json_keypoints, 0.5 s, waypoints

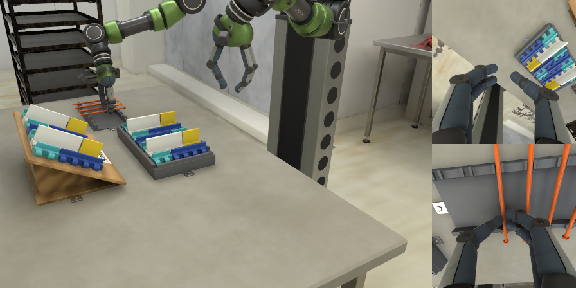R 542 -309 30, -1 -1 -100, -17 -99 1, 1, tips 0 -9 145, 12 8 146, -12 9 146. L 483 240 232, 0 0 -100, 48 -88 0, 22, tips 0 20 145, 12 -19 147, -12 -19 147. Base. Camera 1066 879 482, -58 -69 -42, -77 64 1
{"right": {"points": [543.0, -308.6, 150.0, 544.1, -299.0, 30.0, 540.6, -319.5, 30.1], "thumb": [0.0, -9.4, 144.6], "index": [11.5, 8.4, 146.4], "middle": [-11.5, 8.7, 146.0]}, "left": {"points": [483.2, 240.1, 351.6, 492.8, 221.4, 231.6, 472.6, 258.2, 231.6], "thumb": [0.0, 20.0, 145.4], "index": [11.5, -19.1, 147.1], "middle": [-11.5, -19.0, 146.7]}, "base": [0.0, 0.0, 0.000]}

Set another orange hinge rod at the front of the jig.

{"right": {"points": [538.3, -298.9, 199.0, 539.4, -289.8, 79.0, 536.0, -309.5, 79.1], "thumb": [0.0, 3.6, 138.6], "index": [11.5, -3.1, 141.4], "middle": [-11.5, -1.7, 141.4]}, "left": {"points": [483.1, 240.0, 351.7, 492.7, 221.2, 231.7, 472.4, 258.3, 231.7], "thumb": [0.0, 19.9, 145.1], "index": [11.5, -19.2, 147.0], "middle": [-11.5, -19.5, 146.5]}, "base": [-0.1, 0.0, 0.000]}
